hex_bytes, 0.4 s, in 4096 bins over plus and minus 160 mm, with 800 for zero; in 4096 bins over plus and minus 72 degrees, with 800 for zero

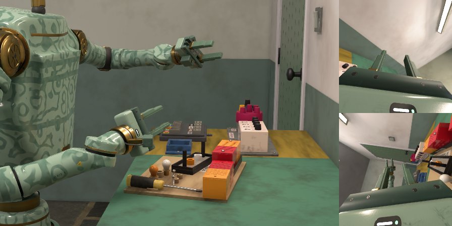R -22 241 1298, 65 -25 71, 39 92 -3, 36. L 145 88 1674, 78 -15 -60, -54 -65 -53, 50. Base. Camera 414, 0 17 98, 100 0 0

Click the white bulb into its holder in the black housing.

87788B93A6D09328A3AD17517FC83E9318D66B78C4800800800
